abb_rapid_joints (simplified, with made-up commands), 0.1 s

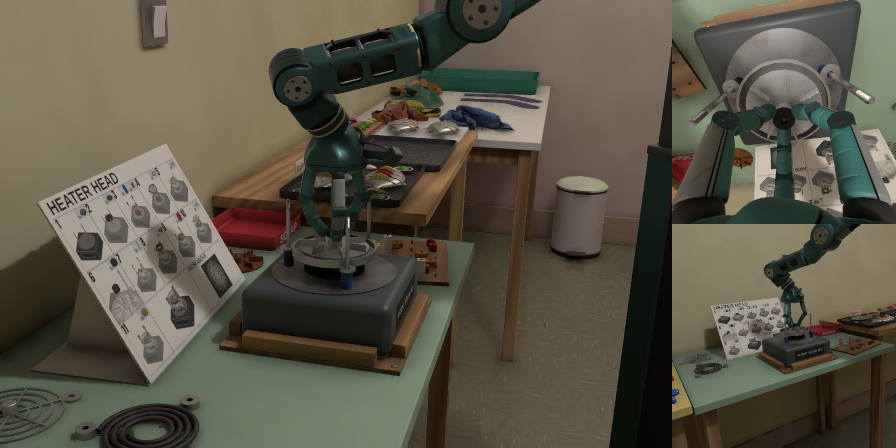R joints 23 51 26 -20 -112 -31, 498 -218 160, 0 0 -100, 100 10 0, 22, tips 0 -19 153, 17 10 152, -16 9 153. Torso joints 839. Base. Camera 1060 748 517, -48 -82 -30, -87 50 1
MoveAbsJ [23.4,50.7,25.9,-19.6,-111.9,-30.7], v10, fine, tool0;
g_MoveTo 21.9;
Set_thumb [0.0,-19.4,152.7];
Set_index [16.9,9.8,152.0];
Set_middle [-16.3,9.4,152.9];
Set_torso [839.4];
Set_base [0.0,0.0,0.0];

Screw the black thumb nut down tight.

MoveAbsJ [23.1,49.2,29.3,-21.4,-112.8,-33.9], v150, fine, tool0;
g_MoveTo 20.1;
Set_thumb [0.0,-19.5,152.8];
Set_index [17.0,9.8,152.1];
Set_middle [-16.8,9.9,153.4];
Set_base [0.2,0.0,0.0];
